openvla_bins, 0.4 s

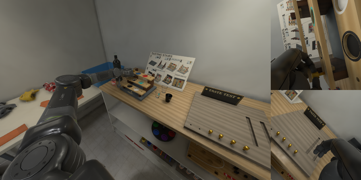R 480 191 188, 6 75 66, 37 -63 68, 72, tips 15 3 125, 24 90 126, 6 90 125, -10 40 66, -21 39 59. L -54 -137 858, -2 -7 100, -99 12 -1, 2, tips 17 -35 105, 19 -60 107, 7 -45 63, -11 -43 56, -22 -41 51. Base. Head 37 34. Camera 512, -3 -80 -59

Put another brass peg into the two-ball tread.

128 128 128 128 128 128 191 128 128 128 128 128 128 128 128 128 128 128 128 128 128 128 128 128 128 128 128 128 3 127 133 130 127 124 130 128 128 128 128 128 128 128 128 128 128 128 128 128 128
